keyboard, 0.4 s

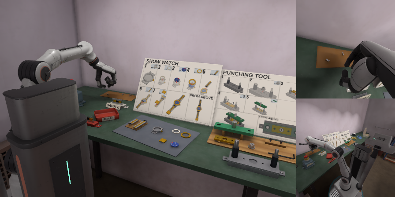R -268 459 1398, 0 100 0, 83 0 56, 2, tips 24 50 155, 25 84 157, 9 62 105, -14 57 94, -30 56 85. Base. Camera 539, 0 35 93, 100 0 0

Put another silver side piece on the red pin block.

> a7 f44 w53 e3 x1
